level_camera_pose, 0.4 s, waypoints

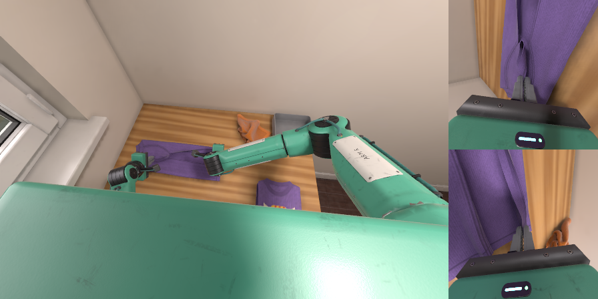R -21 740 407, 6 77 64, 8 -64 77, 3. L -340 730 368, 6 72 69, -7 69 -72, 4. Base. Head 6 60. Camera 764, 0 87 50, 100 0 0
R495685352506577564508436577003 L415683342506572569493569428004 B500500500 E500500

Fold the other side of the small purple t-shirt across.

R495685351506582557508443582018 L415683341506578562493562422013
